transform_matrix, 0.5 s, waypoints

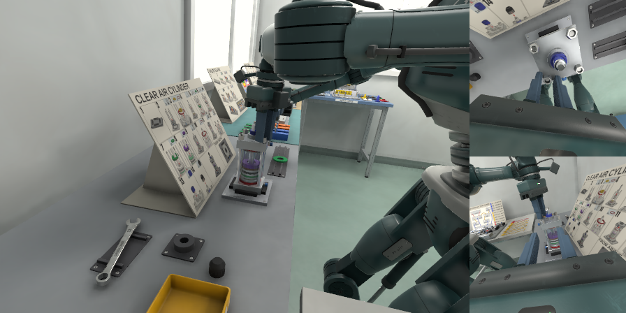R 424 -256 967, 12 99 -1, 99 -12 0, 34. L 421 -36 950, 1 0 -100, -58 -82 -1, 21. Base. Camera 376 608 1143, 16 -92 -37, -98 -20 7
right matrix: 0.002 0.993 0.119 0.424 0.006 -0.119 0.993 -0.256 1.000 -0.001 -0.007 0.967; gripper: 0.034
left matrix: 0.817 -0.577 0.012 0.421 -0.577 -0.817 0.001 -0.036 0.009 -0.007 -1.000 0.950; gripper: 0.021
base: 0.000 0.000 0.000

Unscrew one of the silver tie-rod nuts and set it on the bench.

right matrix: 0.004 0.993 0.122 0.424 0.007 -0.122 0.993 -0.257 1.000 -0.003 -0.007 0.967
left matrix: -0.200 -0.980 0.014 0.421 -0.980 0.200 0.004 -0.035 -0.006 -0.013 -1.000 0.950
base: -0.001 0.000 0.000
